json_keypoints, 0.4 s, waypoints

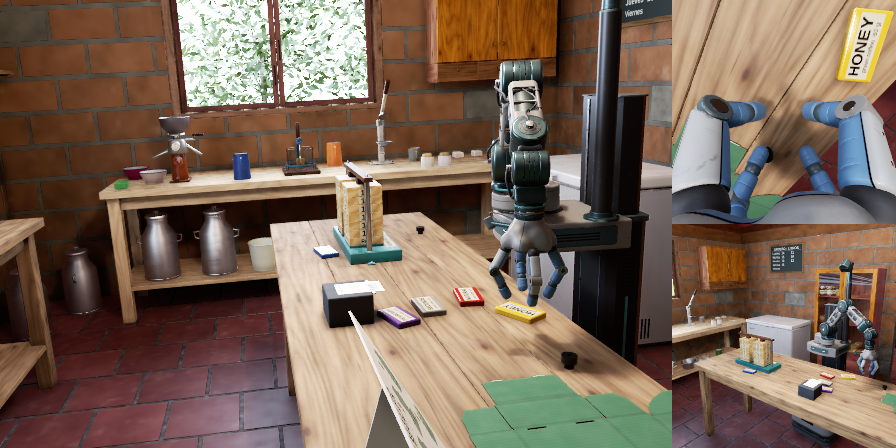R 268 517 121, 0 -1 -100, -99 12 0, 65, tips 0 -42 157, 42 0 157, 0 42 158, -42 0 158. Base. Camera 713 1716 567, -4 -97 -22, -100 5 -5
{"arm": {"points": [268.0, 517.7, 240.9, 310.0, 511.3, 120.9, 226.1, 521.8, 120.8], "thumb": [0.0, -41.8, 157.2], "index": [42.0, 0.0, 157.0], "middle": [0.0, 41.8, 157.9], "ring": [-42.0, 0.0, 157.9]}, "base": [0.0, 0.0, 0.000]}

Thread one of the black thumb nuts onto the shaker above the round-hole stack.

{"arm": {"points": [235.7, 606.6, 202.7, 278.6, 610.8, 82.9, 194.2, 602.4, 82.4], "index": [41.9, 0.0, 157.1], "middle": [0.0, 41.7, 158.0], "ring": [-41.9, 0.0, 157.9]}}
